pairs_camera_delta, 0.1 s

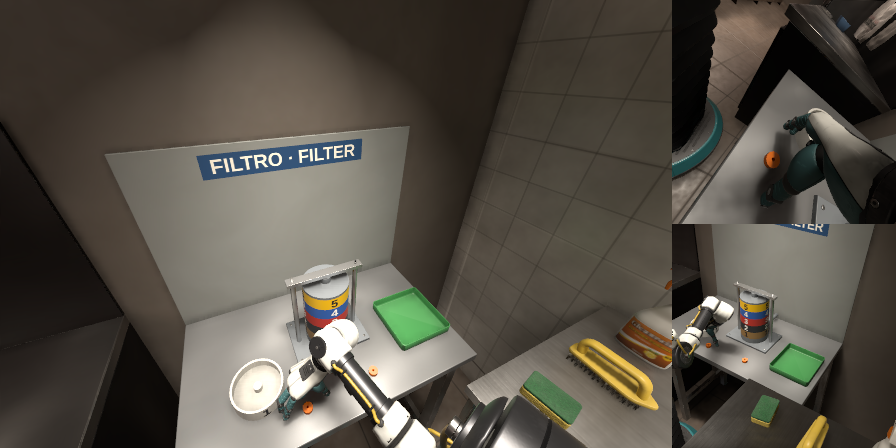R -78 468 666, 0 86 52, -91 21 -35, 96, tips 15 -11 123, 23 106 124, 6 105 126, -10 40 66, -22 39 60. Base. Camera 790, 0 -85 -52

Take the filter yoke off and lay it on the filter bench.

position x=+1 y=-11 z=-4 rotation rx=+0.0 ry=+1.5 rz=+0.9 grip=-22 thumb thumb_x=+0 thumb_y=+16 thumb_z=+1 index index_x=+0 index_y=-15 index_z=+1 middle middle_x=+0 middle_y=-12 middle_z=+0 ring ring_x=+0 ring_y=+0 ring_z=+0 little little_x=+1 little_y=+0 little_z=-1 | base forward=+0 left=+0 turn_left=+0.0
